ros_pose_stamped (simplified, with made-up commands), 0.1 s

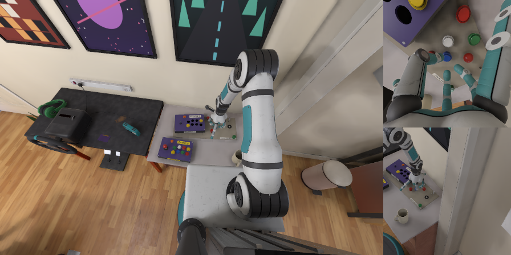R 550 46 59, 0 0 -100, 1 -100 0, 32, tips 0 -24 146, 113 -37 129, 14 19 147, -14 19 147, -113 -36 129. Camera 8 191 971, 48 3 -87, 6 -100 0
pose: {position: {x: 0.5496, y: 0.0462, z: 0.0593}, orientation: {x: -1.000, y: -0.003, z: -0.002, w: 0.001}}
gripper: {position: 0.0316}
thumb: {thumb_x: 0.0000, thumb_y: -0.0236, thumb_z: 0.1463}
index: {index_x: 0.1127, index_y: -0.0368, index_z: 0.1293}
middle: {middle_x: 0.0140, middle_y: 0.0194, middle_z: 0.1468}
ring: {ring_x: -0.0142, ring_y: 0.0193, ring_z: 0.1467}
little: {little_x: -0.1131, little_y: -0.0365, little_z: 0.1290}

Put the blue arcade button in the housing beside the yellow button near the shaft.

pose: {position: {x: 0.5503, y: 0.0479, z: 0.0454}, orientation: {x: -1.000, y: -0.003, z: -0.001, w: 0.001}}
gripper: {position: 0.0312}
thumb: {thumb_x: 0.0000, thumb_y: -0.0239, thumb_z: 0.1461}
index: {index_x: 0.1126, index_y: -0.0368, index_z: 0.1294}
middle: {middle_x: 0.0140, middle_y: 0.0196, middle_z: 0.1467}
ring: {ring_x: -0.0145, ring_y: 0.0190, ring_z: 0.1466}
little: {little_x: -0.1136, little_y: -0.0370, little_z: 0.1284}
